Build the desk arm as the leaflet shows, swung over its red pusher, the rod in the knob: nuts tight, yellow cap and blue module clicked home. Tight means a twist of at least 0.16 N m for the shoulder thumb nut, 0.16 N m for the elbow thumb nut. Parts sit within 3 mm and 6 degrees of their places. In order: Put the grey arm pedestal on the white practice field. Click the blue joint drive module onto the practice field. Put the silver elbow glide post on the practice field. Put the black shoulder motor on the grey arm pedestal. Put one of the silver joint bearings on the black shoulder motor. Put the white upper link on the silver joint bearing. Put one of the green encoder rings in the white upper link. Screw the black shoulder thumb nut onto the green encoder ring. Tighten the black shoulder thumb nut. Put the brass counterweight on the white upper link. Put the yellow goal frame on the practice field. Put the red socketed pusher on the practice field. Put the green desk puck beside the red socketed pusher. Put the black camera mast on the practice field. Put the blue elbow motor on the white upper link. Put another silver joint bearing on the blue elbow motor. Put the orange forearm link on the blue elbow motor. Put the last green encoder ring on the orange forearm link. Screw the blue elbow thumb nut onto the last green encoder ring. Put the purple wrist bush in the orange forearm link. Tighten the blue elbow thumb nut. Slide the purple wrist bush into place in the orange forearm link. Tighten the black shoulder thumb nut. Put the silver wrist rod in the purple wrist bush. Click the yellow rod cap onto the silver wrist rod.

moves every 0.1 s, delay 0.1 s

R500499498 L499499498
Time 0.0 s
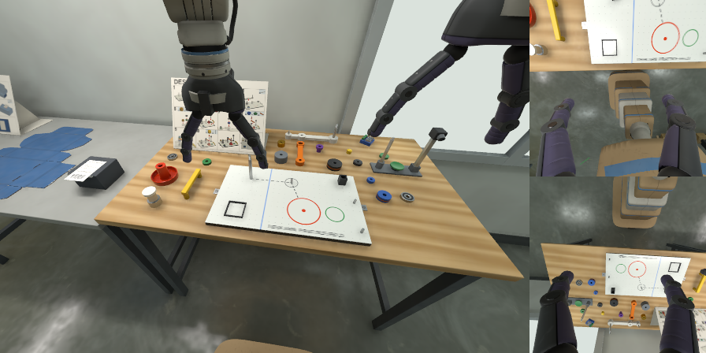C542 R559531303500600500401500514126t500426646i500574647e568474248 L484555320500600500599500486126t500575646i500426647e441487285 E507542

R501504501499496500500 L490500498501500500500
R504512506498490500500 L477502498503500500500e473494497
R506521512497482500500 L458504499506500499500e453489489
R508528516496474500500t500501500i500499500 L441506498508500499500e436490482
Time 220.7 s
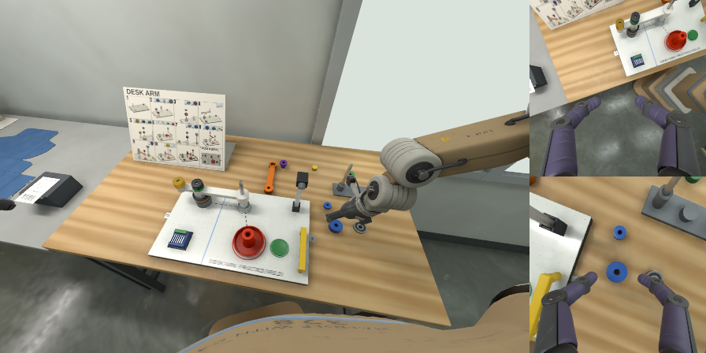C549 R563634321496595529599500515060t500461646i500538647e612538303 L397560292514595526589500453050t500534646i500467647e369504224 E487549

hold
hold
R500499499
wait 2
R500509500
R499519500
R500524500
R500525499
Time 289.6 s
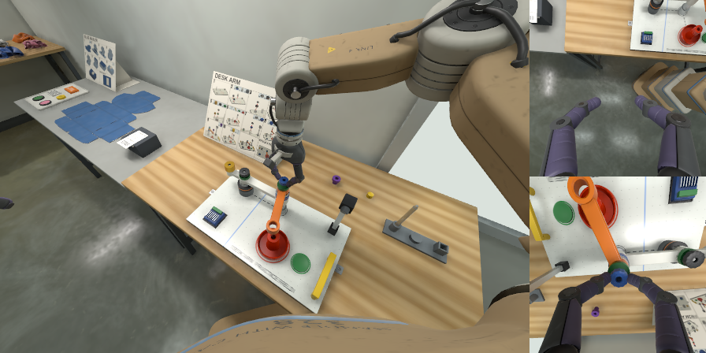C549 R517606337501600500430501571021t500483646i500520646e562518313 L397559292514595526589500454050t500534646i500467647e369503225 E487549

R498499501500479501500t500498500i500504500
R499499500501455501500t500497499i500506500
R500499499501443501500t500493499i500507501e495488496
R501499499500442500500t500493499i500503501
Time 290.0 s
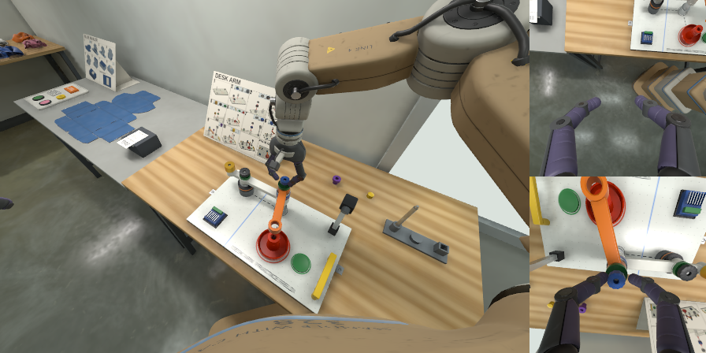C549 R517606337500600500409500541030t500477646i500524646e561517312 L397559292514595526589500453050t500534646i500467647e369503224 E487549

R502499499500442500500t500494499
R502499499500442500500
R501498499500442500500t500501500
R501498499500442500500e496497498
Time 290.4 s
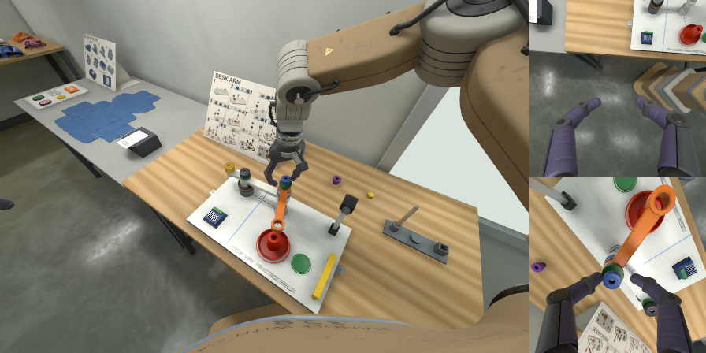C549 R517607337500600500409500459040t500470645i500526647e560512310 L397559291514595526589500453050t500534646i500467647e369503224 E487549

R501498498500442501500t500503501
R501499499500442501500t500503500e500503501
R501499499500443500500t500503500
R502499499500442500500t500503500e497502500
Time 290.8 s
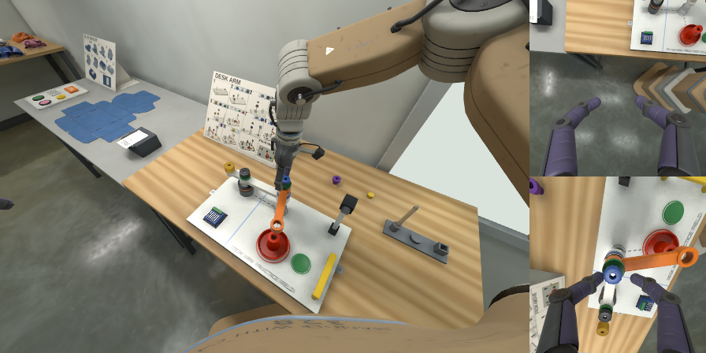C549 R517606337500600500480500402037t500472646i500526647e559511310 L397559291514595526589500454050t500534646i500467647e369503224 E487549

R501499498500443500500t500502500e498503501
R502499499500442500500t500499500
R502499499500442500500t500499500e498501500
R502499499501441500500e500503501
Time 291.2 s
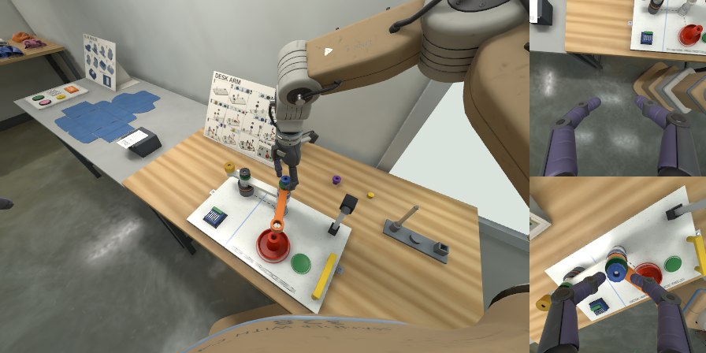C549 R517606337500600500550499414036t500473646i500526647e559511310 L397559291514595527589500453050t500534646i500467647e369503224 E487549

R501499499500442500500
R501498499500442500500e498501500
R501498499500442500500e500502501
R502499499500443501500t500505500i500495500e500502501
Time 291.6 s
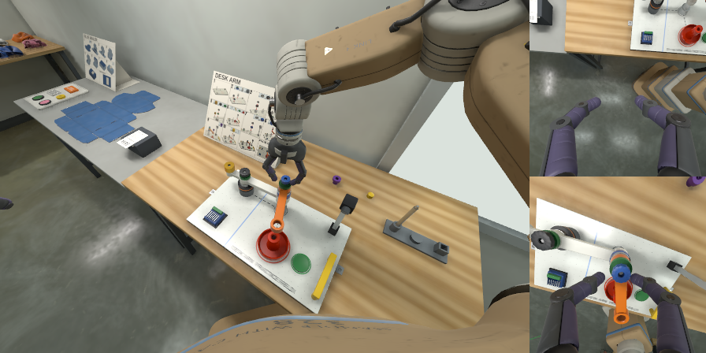C549 R517606337501600500598500481037t500473646i500526647e559510309 L397559291514595527589500453050t500534646i500467647e369503224 E487549

R501499499500443501500e498501500
R501499499500445500500t500505500i500499500e499504501
R500499499500465500500t500505500
Rt500505500i500499499
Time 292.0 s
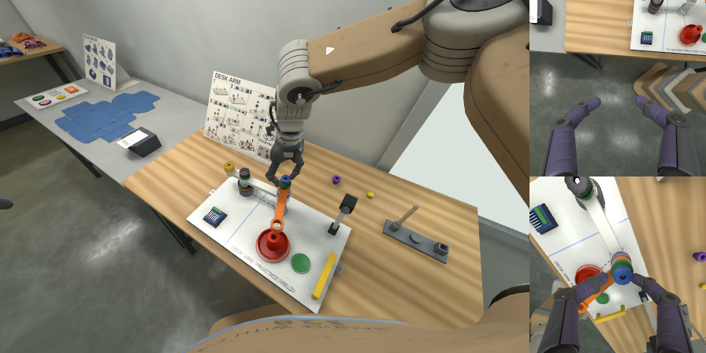C549 R517606337500600500583500555032t500478646i500527647e559511310 L397559292514595527589500453050t500534646i500467647e369503224 E487549

R500499499t500505500
Rt500505500
Rt500505500i500499500
R501499499500501501500t500505500
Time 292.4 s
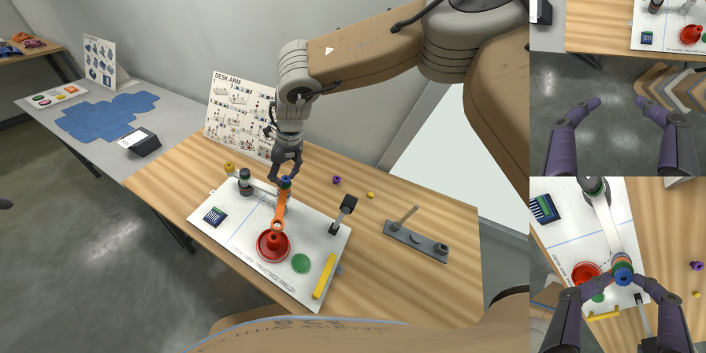C549 R517606337500600500581500559027t500485646i500529647e559511310 L397559291514595526589500453050t500534646i500467647e369503224 E487549

R501499499500518500500t500505500
R501499499500541500500t500505500
R501499499500554500500t500507497i500487497
R502499499500558500500t500515492i500473490
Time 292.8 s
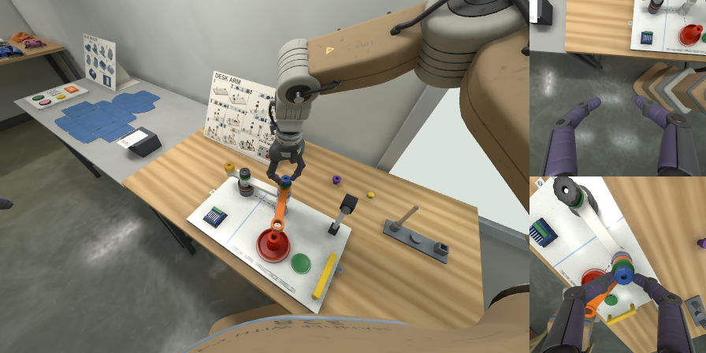C549 R517606337500600500597500525024t500489647i500529647e560513311 L397559291514595527589500453050t500534646i500467647e369503224 E487549

R502499500501558500500t500522487i500462483
R502499499500557500500t500522487i500465484
R502498499500558500500t500523487i500469486e498504501
R501499499500557500500t500515492i500479490
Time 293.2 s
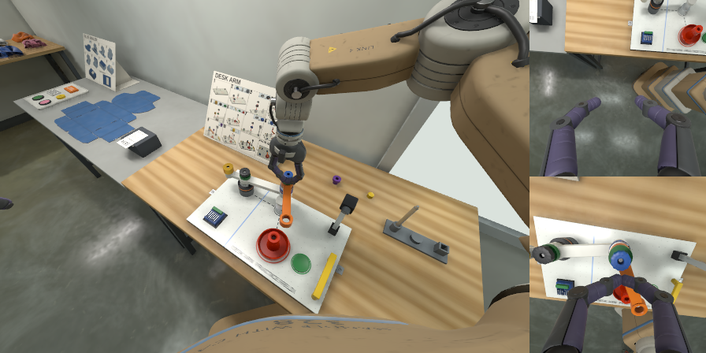C549 R517606337500600500577500436000t500500641i500510641e562518312 L397559291514595526589500453050t500534646i500467647e369503224 E487549

R501499498500558500500t500492505i500507505e496501500
R501499498500558500500t500495505i500504505e496499499
R501499499500557500500t500496504i500503504
R502499499500558500500i500499502e497501500
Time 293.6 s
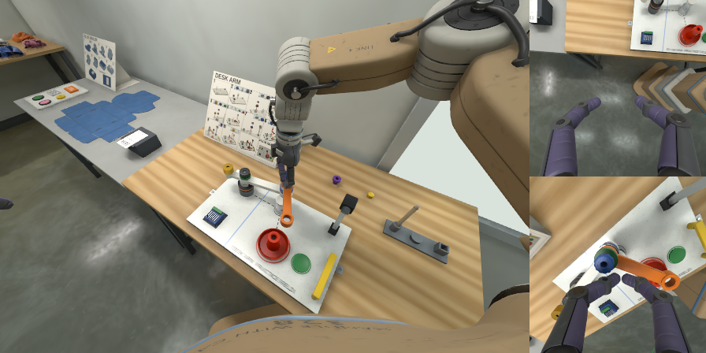C549 R517606337500600500514500401003t500495645i500514646e562517312 L397559291514595526589500454050t500534646i500467647e369503224 E487549

R502499499500557500500i500496500e497498499
R502499499500557500500i500495500e497498499
R502499499500557500500i500495500
R502499499500558500500i500495500e498504501
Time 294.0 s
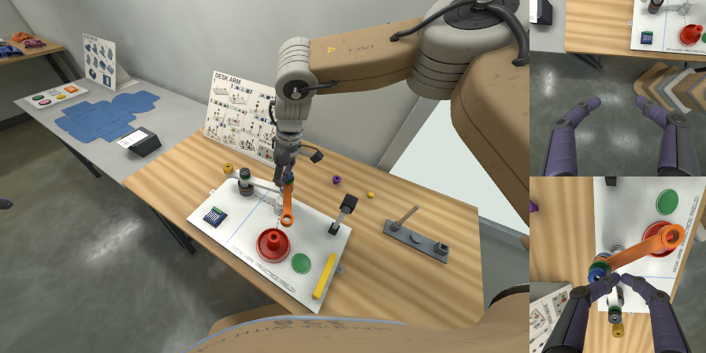C549 R517606337500600500436500423000t500496646i500511647e562517312 L397559291514595526589500453050t500534646i500467647e369503224 E487549

R502500499500558500500i500495500e497501500
R501499499500558500500i500494500e497501500
R501499499500557500500t500508496i500488494e498501500
R501499498500557500500t500517491i500475486e499501500
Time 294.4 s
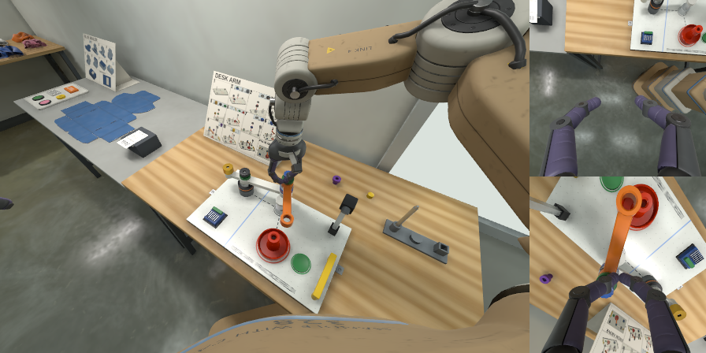C549 R517606337500600500400500497000t500494646i500508648e562518312 L397559291514595526589500453050t500534646i500467647e369503224 E487549

R501499498500558501500t500524485i500466477e499500500
R501499499500557501500t500524485e499500500
R502499499500539500500t500516490i500475484
Rt500496498i500496495
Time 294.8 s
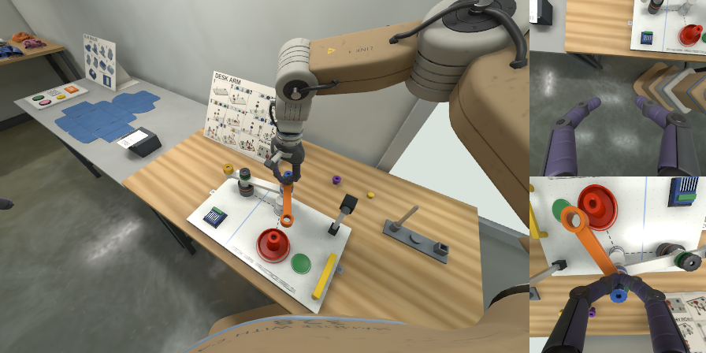C549 R517607337500600500428500569000t500497645i500507646e562518312 L397559291514595526589500453050t500534646i500467647e369503224 E487549

R501499499500486500500t500480501i500516500e496496498
R501498499500459500500t500479501i500520501
R502498499500446500500t500482502
R502499499500442501500e495489496
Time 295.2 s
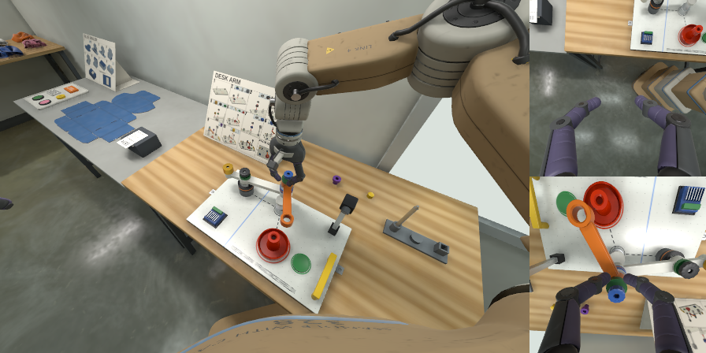C549 R517606337500600500411500545025t500478646i500520646e561516312 L397559291514595526589500454050t500534646i500467647e369503224 E487549

R501499499500442501500
R501498499500442500500t500499500
R501498499500442500500
R501499499500442500500e498500499
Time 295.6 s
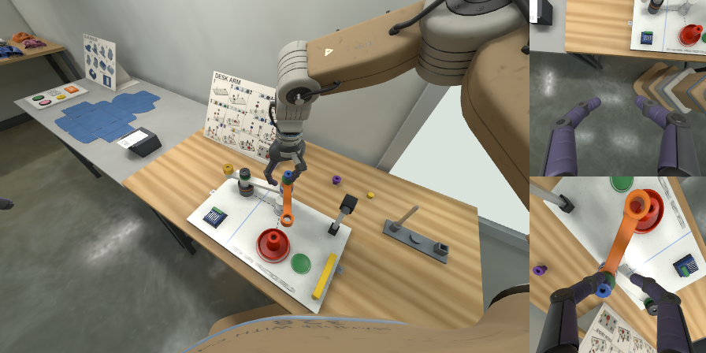C549 R517607337500600499407500464037t500472646i500526647e559512310 L397559291514595526589500453050t500534646i500467647e369503224 E487549

R501499499500442500500
R502499499500442500500e499503501
R501498499500441501500
R502499499500443501500e499500500
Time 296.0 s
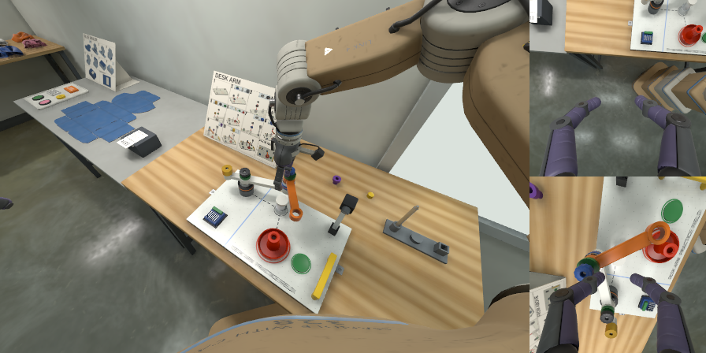C549 R517606337500600500466500406037t500473646i500526647e559511310 L397559291514595526589500453050t500534646i500467647e369503224 E487549

R502499499500443500500e498503501
R501499499500442500500e499504501
R501499499500442500500e498502500
R501499499501443500500e498501500
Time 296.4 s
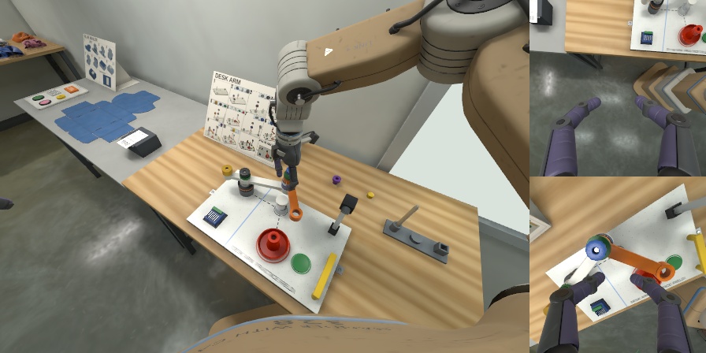C549 R517606337500600499547499412037t500473646i500526647e559511310 L397559291514595526589500453050t500534646i500467647e369503224 E487549

R502499498501442500500e499502501
R502499498500443500500
R501499499500442500500e498499499
R501499499500442500500t500504500i500496500e499503501
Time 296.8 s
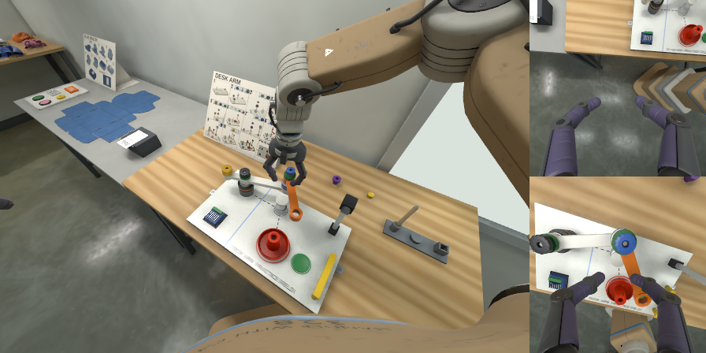C549 R517607337500600500597500476037t500473646i500526647e559511310 L397559291514595527589500453050t500534646i500467647e369503224 E487549

R502499499500442500500t500505500i500495500
R502499499500444500500t500505500i500495500e499503501
R501498499500462500500t500505500i500495500
R501499499499484500500t500505500i500495500
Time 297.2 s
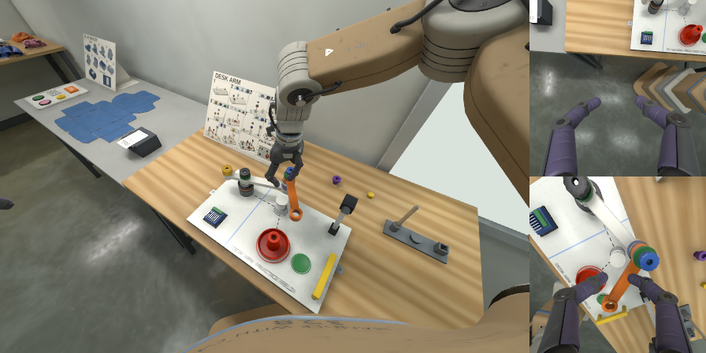C549 R517607337500600500584499554027t500478646i500522647e559511310 L397559291514595526589500453050t500534646i500467647e369503224 E487549

Rt500505500i500495500
Rt500505500i500495500
Rt500505500i500495500
R502499499500501501500t500505500i500495500
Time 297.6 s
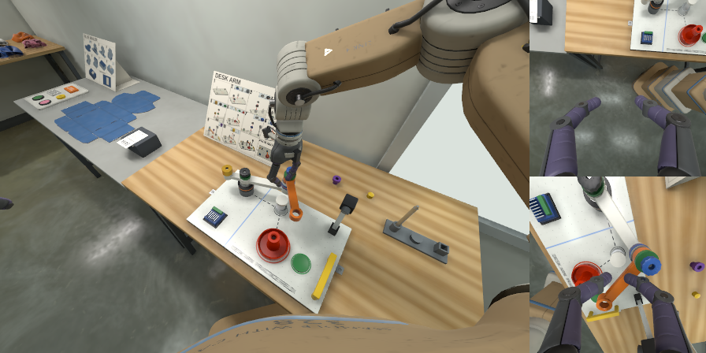C549 R517607337500600500580500560015t500484646i500516647e559511310 L397559291514595526589500453050t500534646i500467647e369503224 E487549

R502499499501517501500t500505500i500495500
R502499499501539500500t500505500i500495500
R501498499500554500500t500505500i500495500
R501499499500557500500t500505500i500495500
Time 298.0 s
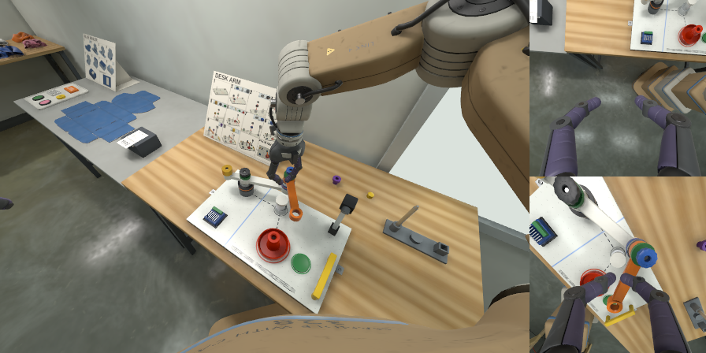C549 R517606337500600500598500517002t500491646i500510647e561514311 L397559291514595527589500453050t500534646i500467647e369503224 E487549

R501499499500559500500t500505500i500495500
R501499498500558500500t500502499i500497499
R502499499500557500500t500509496i500486494e499508502
R502499499500558500500t500518490i500474485e497504501
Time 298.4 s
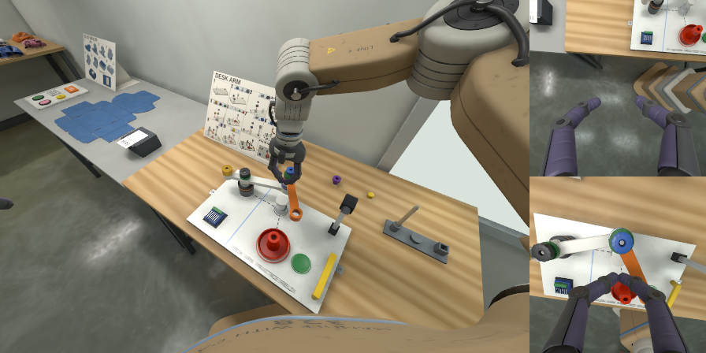C549 R517606337500600500585500447000t500494646i500507647e562517312 L397559291514595526589500453050t500534646i500467647e369503224 E487549

R502499499500558500500t500525485i500465477e497501500
R501499499500557500500e497501500
R501499499500558500500t500523486e497499499
R501499499500558500500
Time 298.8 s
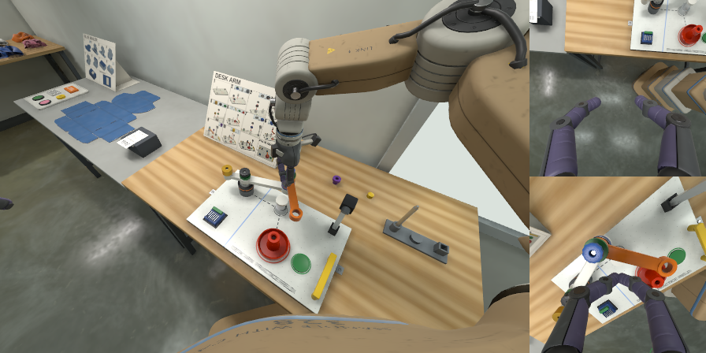C549 R517607337500600500517500401000t500496645i500506646e562518312 L397559291514595526589500453050t500534646i500467647e369503224 E487549

R502499498500559500500e498501500
R502499498500558500500e497498499
R501499499500558500500
R501499499500558500500e498502500
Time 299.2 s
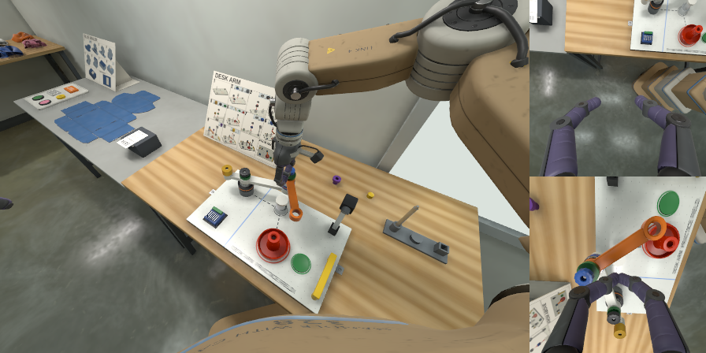C549 R517606337500600500438500422000t500496645i500506646e562517312 L397559291514595526589500453050t500534646i500467647e369503224 E487549

R502499499500558500500e498500500
R502499499500557500500e499500500
R502499499500557500500e499504501
R501499499500558500500e499502500
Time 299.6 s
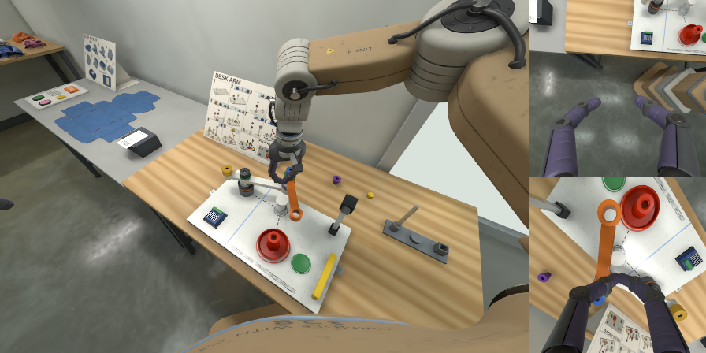C549 R517607337500600500400500494000t500496645i500506646e562518312 L397559291514595527589500453050t500534646i500467647e369503224 E487549

R501499499500558500500e498501500
R501499499500556500500e499501500
R501499499500540500500t500517490i500473483
R502499499501518500500t500499497i500494494
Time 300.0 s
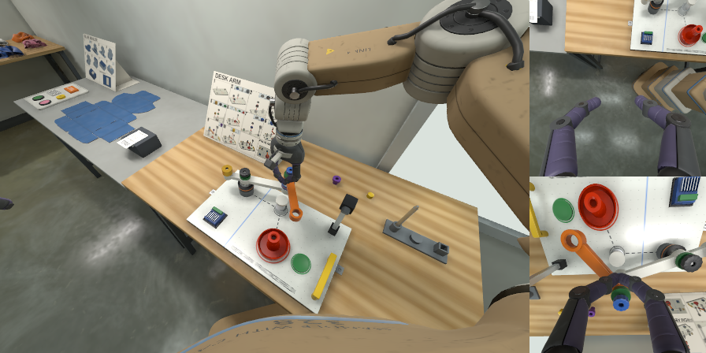C549 R517607337500600499427501569000t500496645i500506646e562519313 L397559291514595527589500453050t500534646i500467647e369503224 E487549

R502499498501489501500t500482501i500515500
R501499498500462501500t500479501i500521501
R501498499500446500500t500482501e493489496
R501498499500442500500t500491500
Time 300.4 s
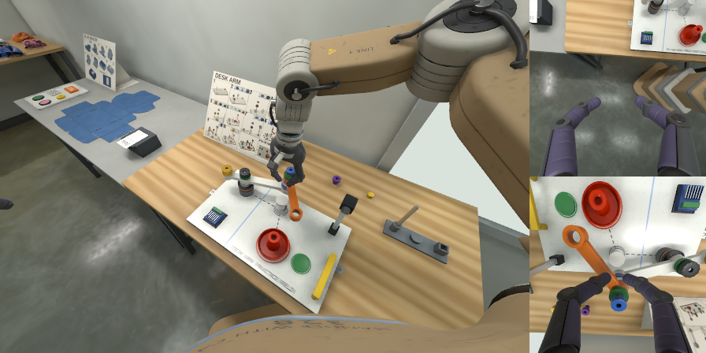C549 R517607337500600500411500546023t500479646i500519646e562518313 L397559291514595526589500453050t500534646i500467647e369503224 E487549

R501498499500443500500
R502499499500442500500
R502499499500443500500e492490495
R502499499500443500500e494493496
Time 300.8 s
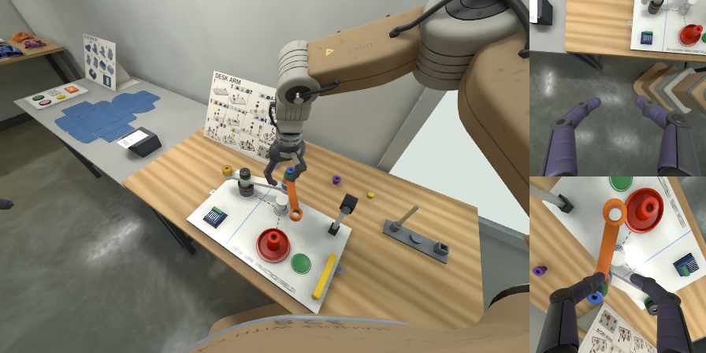C549 R517607337500600500410500456036t500473646i500526647e560512310 L397559291514595526589500453050t500534646i500467647e369503224 E487549

R501499499500442500500e496497498
R501499498500442500500e498501500
R501499499500442500500e499503501
R502499499500443500500e499503501
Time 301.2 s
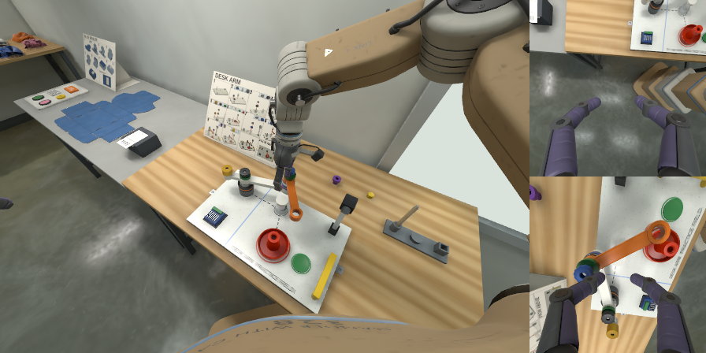C549 R517607337500600500464500407036t500473646i500526647e559511310 L397559291514595527589500453050t500534646i500467647e369503224 E487549

R501498499500442500500
R501498499500441500500e498501500
R501499499500442500500
R502500499500443500500e499501500
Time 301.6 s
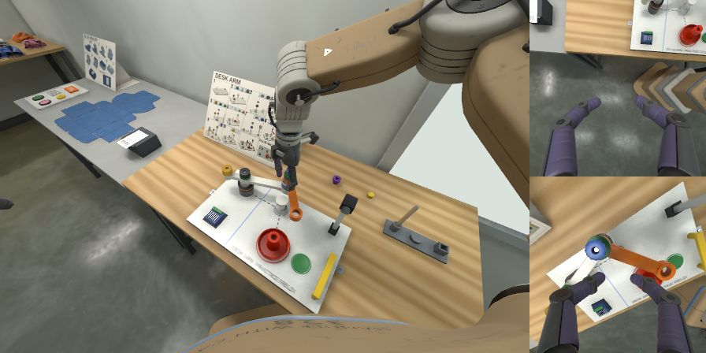C549 R517607337500600500546500411036t500473646i500526647e559511310 L397559291514595527589500453050t500534646i500467647e369503224 E487549

R502499499500443500500e500503501
R502499499500443500500e501503501
R501498499500442501500
R501498499500441500500t500502500i500497500e498501500
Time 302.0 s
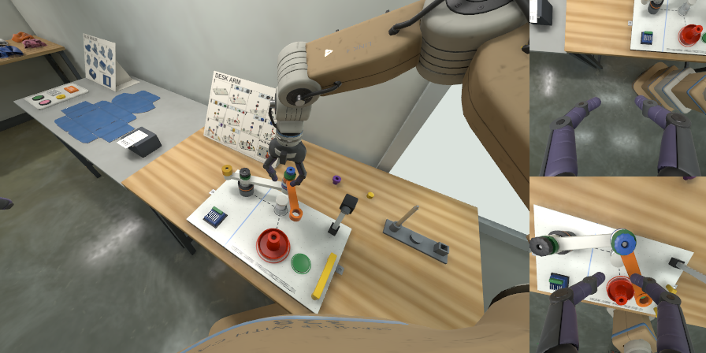C549 R517607337500600500597500474036t500473646i500526647e559511310 L397559291514595526589500453050t500534646i500467647e369503224 E487549

R501499498500442500500t500504500i500495500
R502500499500444500500t500504500i500495500e499501500
R502499499500459500500t500504500i500495500
R501499499500481500500t500504500i500495500
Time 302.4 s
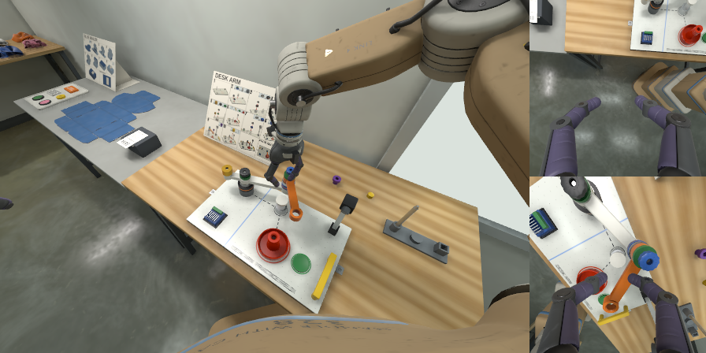C549 R517607337500600500585500553028t500477646i500522647e559510310 L397559291514595526589500453050t500534646i500467647e369503224 E487549

R501498499t500504500i500495500
Rt500504500i500495500
Rt500504500i500495500
Rt500504500i500495500
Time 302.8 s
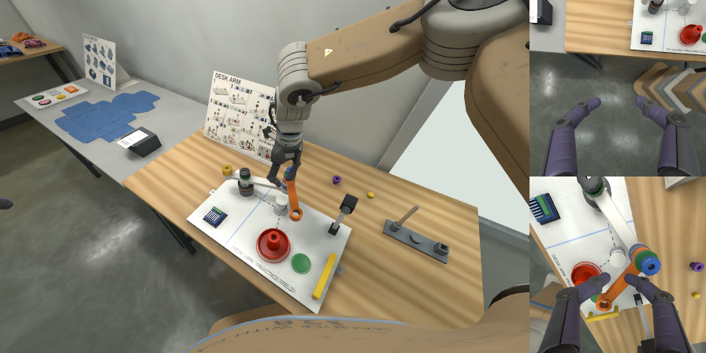C549 R517607337500600500580500560018t500482646i500517647e559510309 L397559291514595526589500453050t500534646i500467647e369503224 E487549

R501499499500513501500t500504500i500494500
R501499499500535501500t500504500i500494500
R502499499500551500500t500504500i500494500
R502499499500556500500t500504500i500494499
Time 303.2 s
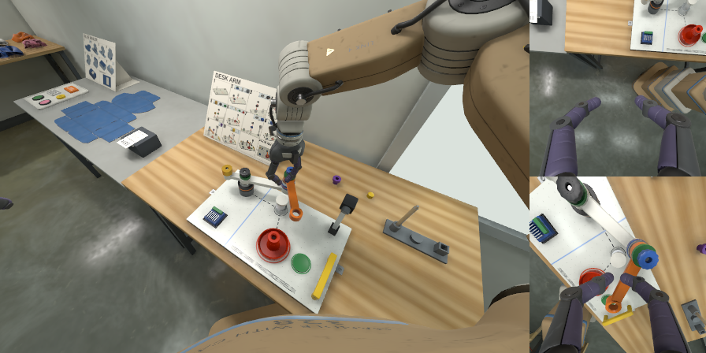C549 R517607337500600500595500531007t500487646i500510647e560511310 L397559291514595527589500453050t500534646i500467647e369503224 E487549

R501500498500557500500t500504500i500494499
R501499499500559500500t500504500i500496500
R501499499500558500500t500504500
R502499498500558500500t500505500e498507502
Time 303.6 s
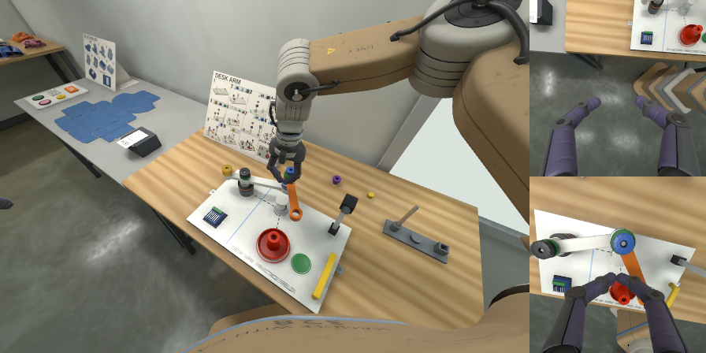C549 R517607337500600500587500450000t500491646i500506647e562516312 L397559291514595526589500453050t500534646i500467647e369503224 E487549

R502499499500558500500t500504498i500494497e497504501
R501499499500558500500t500511495i500482491e496501500
R501499499500557500500t500519489i500471482e496499499
R501499498500557500500t500524486i500465476
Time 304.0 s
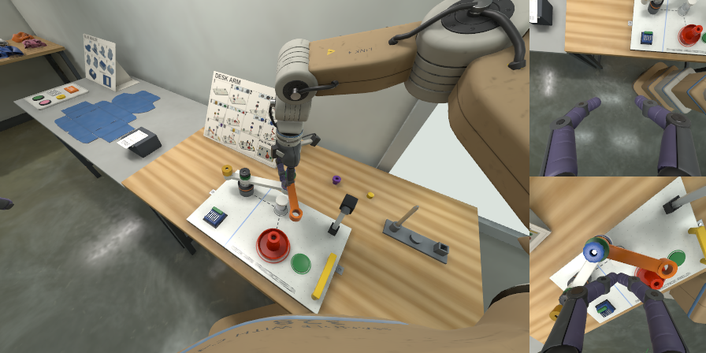C549 R517607337500600500521500402000t500493646i500504647e562518313 L397559291514595527589500453050t500534646i500467647e369503224 E487549

R502499498500558500500e497501500
R502499499500559500500e497501500
R501499499500557500500e497499499
R501500499500558500500
